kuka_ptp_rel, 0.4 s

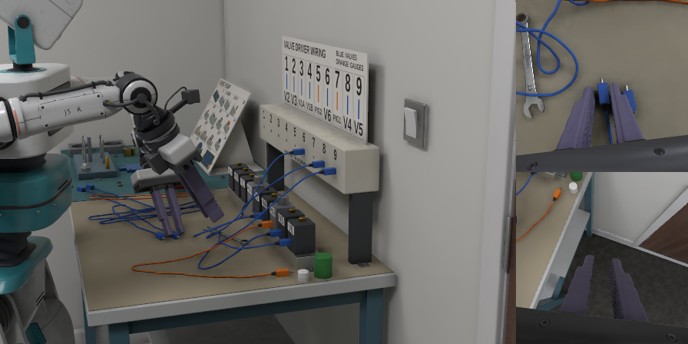R joints 133 77 -123 103 104 -67 -5, 512 -372 221, 44 25 -86, 49 -87 0, 23. L joints 82 65 -109 135 54 -44 26, 371 129 18, 30 -44 -84, -82 -57 0, 22. Torso joints 376. Base. Camera 635 -1699 626, -3 97 -24, 100 2 -2

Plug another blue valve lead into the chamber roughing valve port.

L: PTP_REL {A1 -0.22, A2 0.11, A3 0.40, A4 0.54, A5 -0.90, A6 -0.69, A7 1.69}
L: GRIP(0.0)
